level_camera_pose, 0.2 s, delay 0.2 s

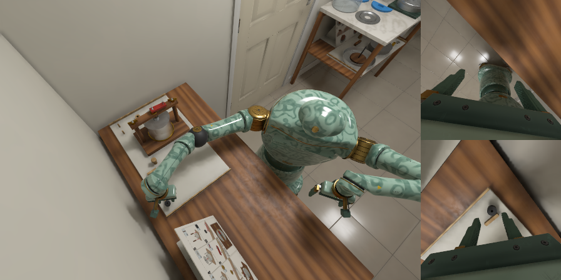R -212 929 230, -1 100 -1, -99 -1 -13, 47. L 464 912 227, 1 100 0, -93 1 36, 110. Base. Camera 1004, -2 87 49, 100 2 0
R447732308499600499401499487047 L616728307501600500407501536110 B500500500

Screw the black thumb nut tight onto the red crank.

R446741307500600500401500487047
